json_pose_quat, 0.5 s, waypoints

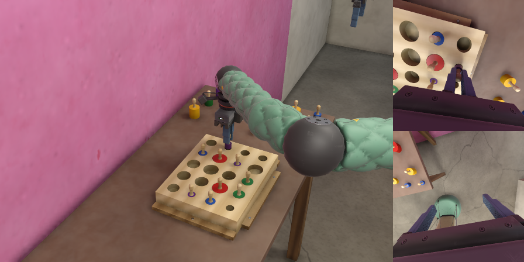R 635 -276 317, 0 0 -100, 14 -99 0, 110. L 780 368 91, 0 0 -100, 14 -99 0, 13. Camera 158 1380 942, 49 -66 -57, -81 -59 -1
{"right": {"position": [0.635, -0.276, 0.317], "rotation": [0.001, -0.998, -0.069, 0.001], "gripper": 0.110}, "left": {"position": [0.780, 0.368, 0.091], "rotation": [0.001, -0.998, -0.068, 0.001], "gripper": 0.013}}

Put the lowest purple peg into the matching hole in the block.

{"left": {"position": [0.780, 0.368, 0.072], "rotation": [0.002, -0.998, -0.068, 0.001], "gripper": 0.000}}
